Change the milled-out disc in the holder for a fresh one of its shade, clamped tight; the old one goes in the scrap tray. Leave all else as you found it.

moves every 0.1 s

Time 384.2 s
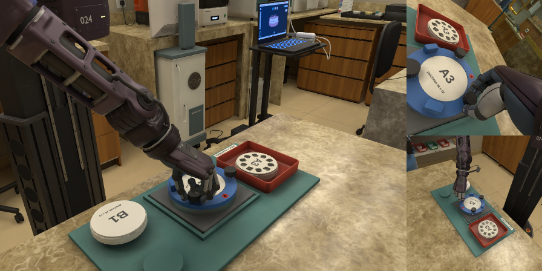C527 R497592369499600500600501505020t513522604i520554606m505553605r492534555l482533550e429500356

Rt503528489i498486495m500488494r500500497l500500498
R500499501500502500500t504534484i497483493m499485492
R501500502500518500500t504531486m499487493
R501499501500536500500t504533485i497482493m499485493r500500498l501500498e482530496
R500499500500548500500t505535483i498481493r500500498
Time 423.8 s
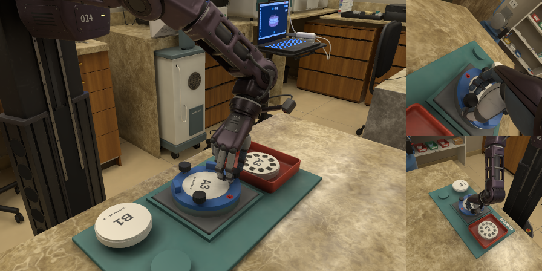C527 R516592387500600501447500415033t513516605i520561605m505562605r492534553l482533547e477505399

R500499502500446500500e483488466
R501499502500444499500l501500501e480492465
R500500502500444500500r500500501l501500501
R500500502501445500500l500500501
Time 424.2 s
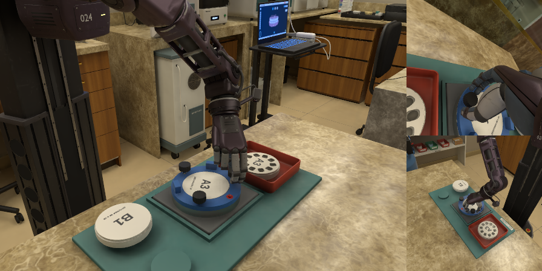C527 R516592387499600501524501403033t513517605i520562605m505562605r492534555l482533548e469501385

R500499502501445500500l500500502
R499499501500444499500
R499499500500444499500
R499499500500445500500
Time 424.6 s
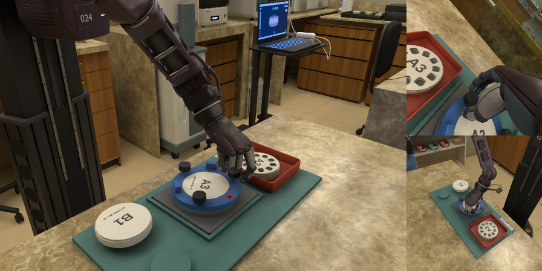C527 R516591387499600500587501451033t513517605i520562605m505562605r492534555l482533550e459497373

R499500500500444500500e463518468
R500500500500453500500e462528472
R501498497500473498500e474525482
hold
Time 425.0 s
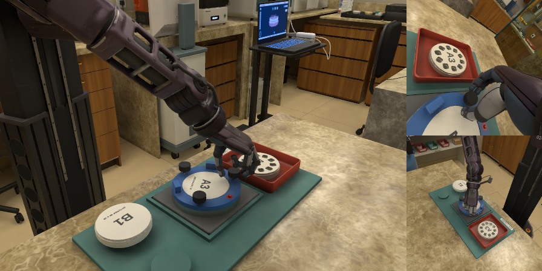C527 R516591387499600499599501512033t513517605i520562605m505562605r492534555l482533550e447504364

hold
hold
Rt500504500i500497500m501497500
Rt500505500i500495500m501491500
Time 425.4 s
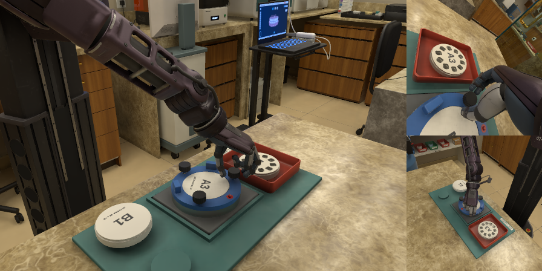C527 R516591387499600499599501512031t513517605i520561605m505561605r492534555l482533550e446504364

R499500501t500505500m500496500
Rt500505500i500495500m500496500
Rt500504500i500495500m500497500
Rt500504499i500498500m500498500
Rt502526490i499488496m499489495r500500499l500500499
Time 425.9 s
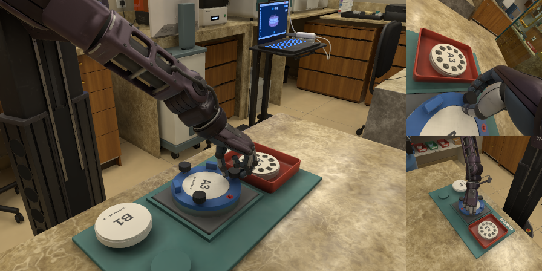C527 R516591387499600500599501512020t513523605i520556606m505554605r492534555l482533550e446505364

Rt506541477i497479491m499481490r500500497l500500498
R500499502500501500500t506542474i497478490m499481489l501500498
R500500503500518500500t506541476i497477490m498480490l501500498
R500499503500539500500t506539478i498479491m497481491r500500498l501501498
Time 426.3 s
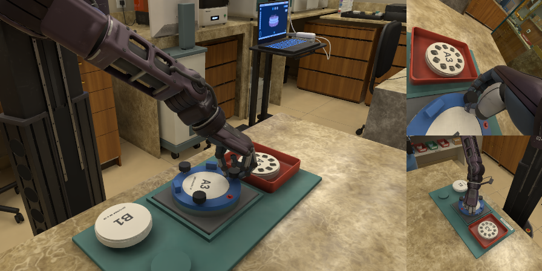C527 R516592387499600500600501495015t510526604i519554605m504552604r492534552l483533548e445507363

R500499501500553500500t507535481i498481492m500484492r500500498l500500498
R501499501500556500500t508530486i497484494m502489495r500500498l500500498
R502499502499557499500t508522491i494488496m503496498r500500498l500500498e526513521
R502499503499556500500t508516495i495491497m501498500r500500498e536498527
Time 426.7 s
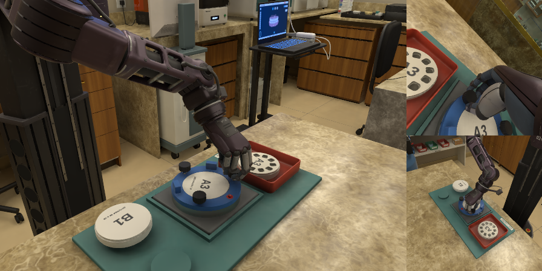C527 R515592387499600501566502425014t510526604i521555605m504550603r492534550l482534545e449517367

R502499502499556500500t507511497i497493498m501501501r500500498l500500498e543487533
R503500502499556500500t507508498i498494498m501502501r500501498l500501498e546479540
R503500501499556500500t506508498e544477545
R502500500499557500500t506510498i498492498m500499500e537481547
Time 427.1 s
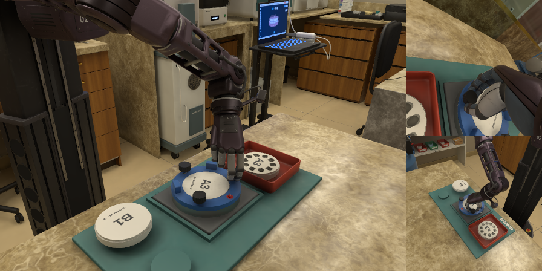C527 R516592388499600502492501400017t511524604i520555605m505553605r492535548l482534543e467510383

R501499499499556500500t507517495i498489497m500494498r499501500
R501500499499555501500t508527489i498485495m500490495
R502499500499539500500t508531486i498484494m500489495
R503498500499518499500t508529488i498486495m500492497
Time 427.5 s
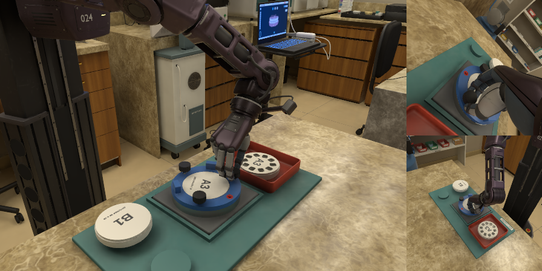C527 R516592388500600501434501425015t511525604i520555605m505551604r491536548l482535543e477508400

Rt508527489m499492496r500501499
Rt508525490
Rt508522492i498487496m500493497
Rt505514496i499492498m500496499
Rt501503500i500498500m500499500
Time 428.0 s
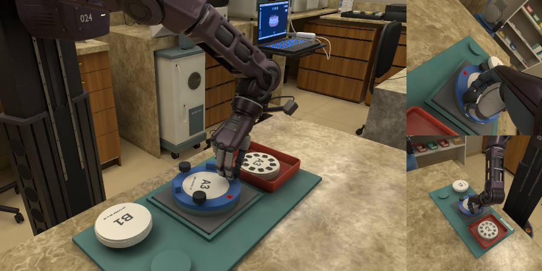C527 R516592388500600501433501426017t511525604i520555605m505552605r491536547l482535543e477509401

Rt500499500i500501500m500501500
Rt500497500i500503500m500503500
Rt501494500i500507500m500507500r500499501l500500501
Rt502493500m501509500r500500503l500500503
